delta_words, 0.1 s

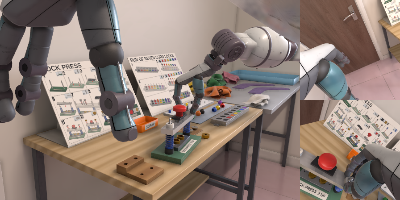R 138 262 933, 0 100 0, -89 0 46, 14, tips 22 41 153, 34 75 155, 9 74 155. L -86 81 269, 0 100 0, 88 0 -47, 119, tips 22 14 152, 30 -130 154, 6 -130 154. Base. Camera 387, 0 24 97, 100 -2 0

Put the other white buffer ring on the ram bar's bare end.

R right 0 close 14t500502499i500499500m500499499 L right 0
